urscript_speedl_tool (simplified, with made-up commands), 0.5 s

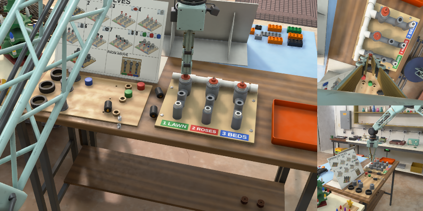R 113 736 1111, 0 100 0, -6 0 -100, 11. Base. Camera 1662, 2 63 77, 100 -3 0

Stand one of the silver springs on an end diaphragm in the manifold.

speedl(in_tool([0.000, 0.000, 0.015, 0.00, 0.00, 0.00]), a=5)
rq_move(217)
set_base([0.000, 0.000, 0.000])
